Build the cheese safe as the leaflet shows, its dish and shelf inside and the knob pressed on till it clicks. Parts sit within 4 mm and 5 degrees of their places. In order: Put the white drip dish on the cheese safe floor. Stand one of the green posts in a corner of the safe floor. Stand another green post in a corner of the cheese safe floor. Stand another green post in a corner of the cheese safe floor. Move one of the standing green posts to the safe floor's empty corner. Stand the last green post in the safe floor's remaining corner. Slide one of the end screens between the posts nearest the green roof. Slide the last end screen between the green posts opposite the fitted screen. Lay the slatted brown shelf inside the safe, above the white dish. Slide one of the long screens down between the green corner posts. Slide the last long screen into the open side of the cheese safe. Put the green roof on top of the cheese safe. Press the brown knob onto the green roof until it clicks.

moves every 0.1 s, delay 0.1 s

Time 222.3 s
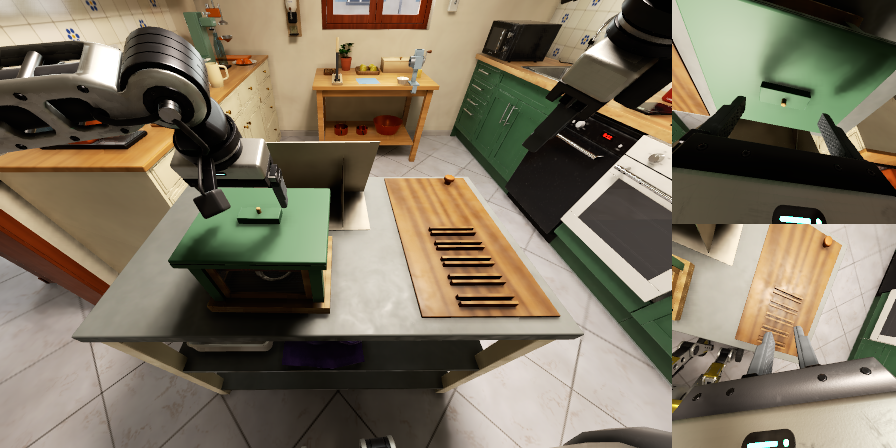C545 R573539330507593536581473552028e619521270 L462564329501594535400500502102e394518285 E495546

L500490507
L500496504
hold
hold
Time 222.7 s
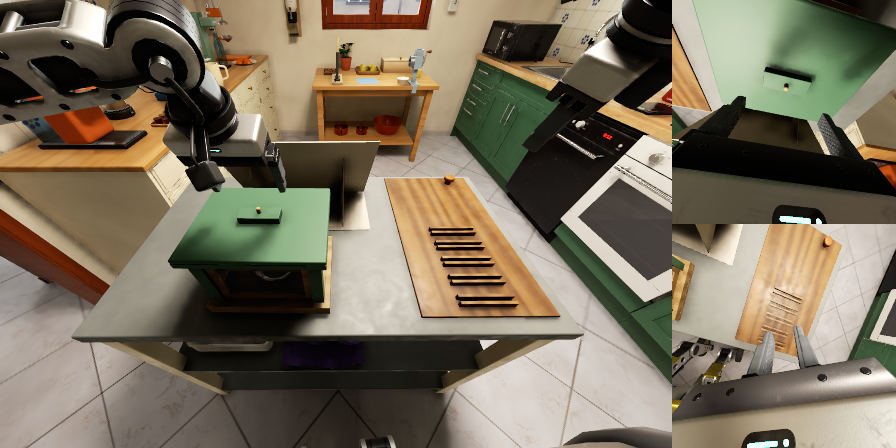C545 R573539330507593536581473552028e619521270 L462559331501594535400500503102e395516285 E495546

hold
E491498
E468489
E435478
E407468
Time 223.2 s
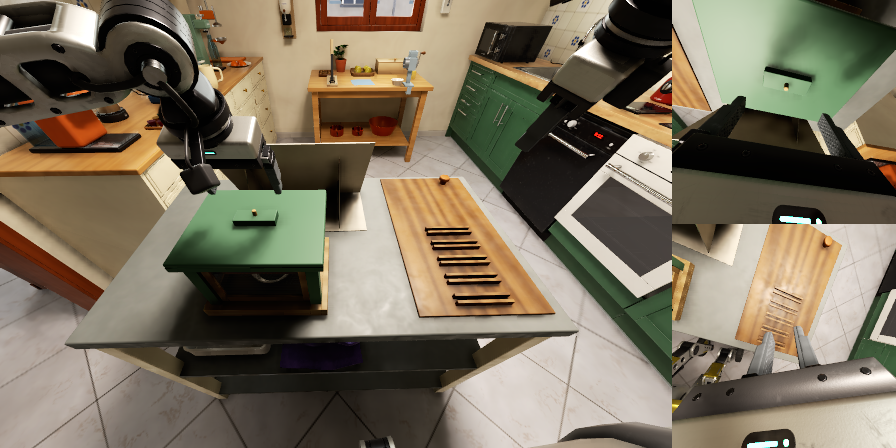C544 R569539333506593537579473555028e617522275 L458560330499594535400500499102e393516281 E492545

E395463
E403466
E430475
hold
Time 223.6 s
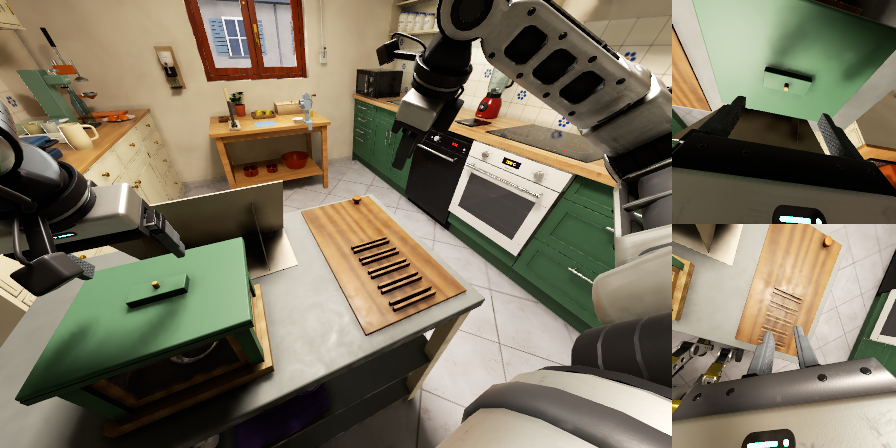C536 R523542352491593536551473582028e590524317 L422562305485594532409500459102e382519234 E469537

hold
hold
hold
hold
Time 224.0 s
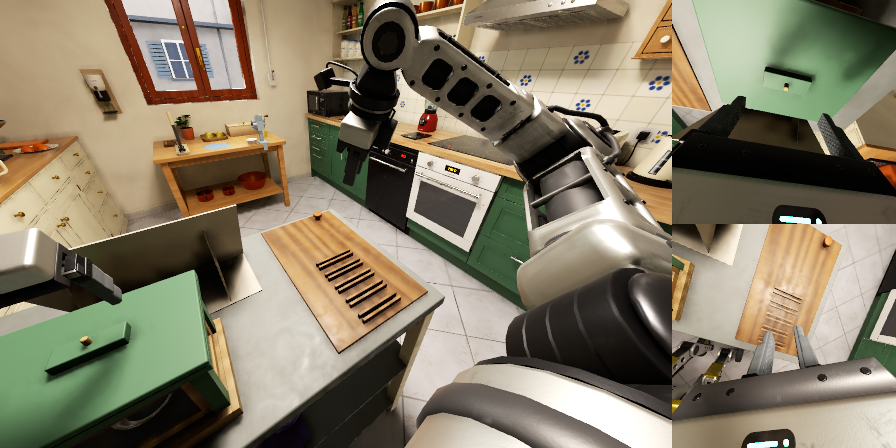C533 R506543354486593534539473588028e577525329 L413563294481594530415500447102e382520218 E461534

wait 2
B500500502
B500500509
B500500518
B500500527
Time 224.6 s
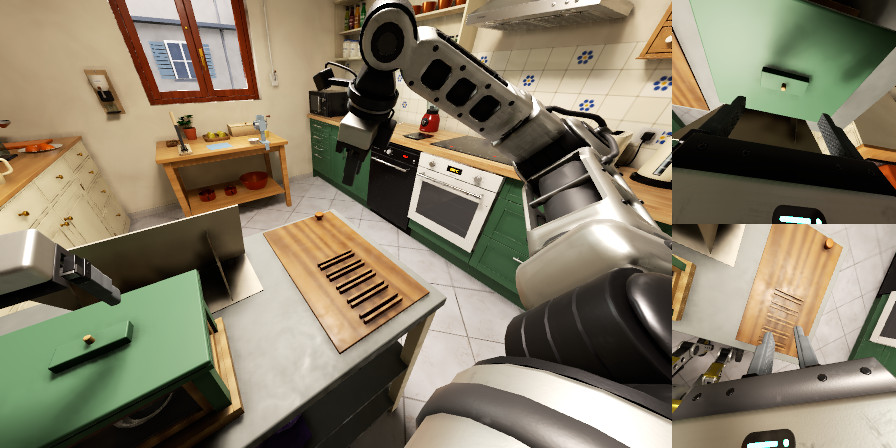C533 R506543354486593534539473588028e578525328 L412563293481594530415500447102e382520219 E461534

R499500500 B500500535
R499500500 B500500543
L499500499 B500500550
R499500499 B500500557
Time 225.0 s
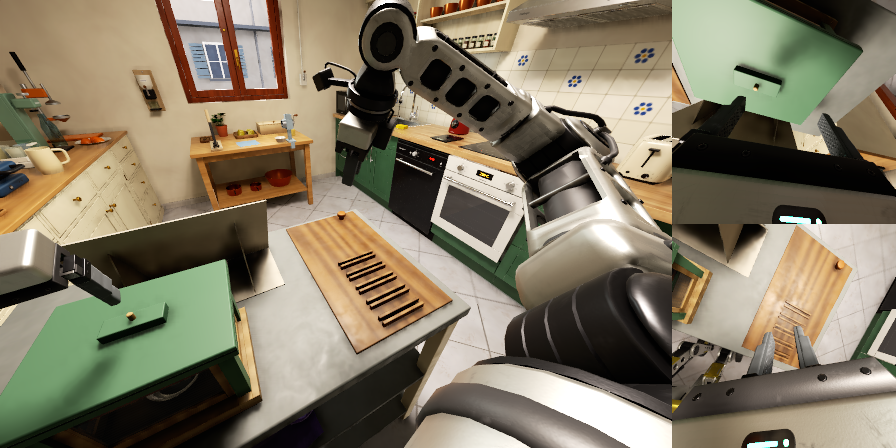C533 R506543354486593534539473588028e579525327 L412563293481594530415500447102e382520220 E461534

B500500563
R499500500 B501500569
L500500500500499500500 B501500573
B500500577
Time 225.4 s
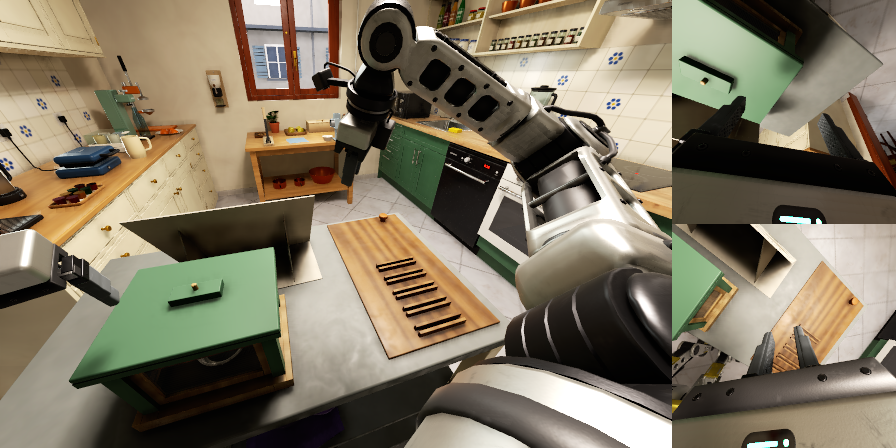C533 R506543354486593534539473588028e580525327 L412563293481594530415500447102e382520221 E461534

B500500580
L500499499 B500500582
B500500582
B500500581
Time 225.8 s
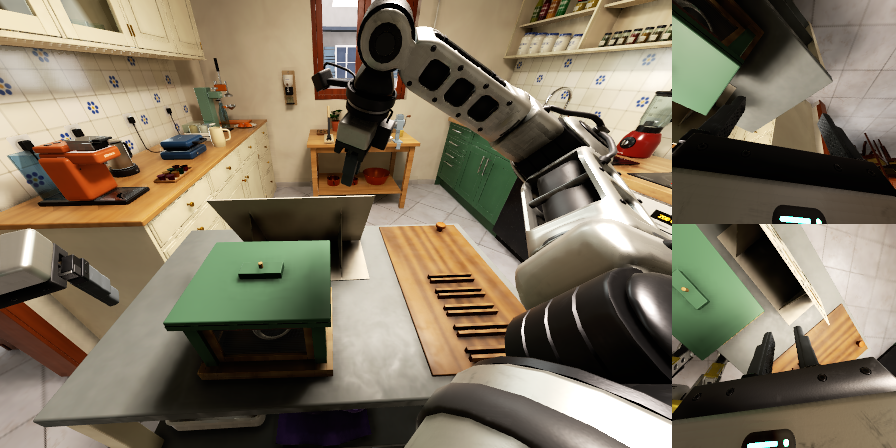C533 R506543354486593534539473588028e580525327 L412563293481594530416500446102e382520222 E461534

B500500580
B500500579
B501500576
B501500572
